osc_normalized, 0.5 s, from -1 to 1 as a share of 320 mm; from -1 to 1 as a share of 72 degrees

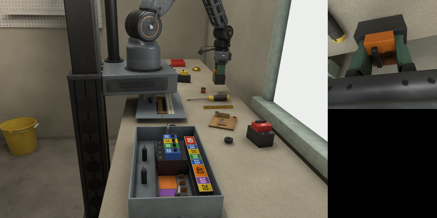R 457 152 115, 0 0 -100, 20 98 0, 38. Base. Camera -51 -1037 404, 17 91 -37, 98 -18 1

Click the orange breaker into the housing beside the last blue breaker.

[-0.095, -0.275, 0.086, 0.001, -0.005, -0.456, 1.00, 0.000, 0.000, 0.000]
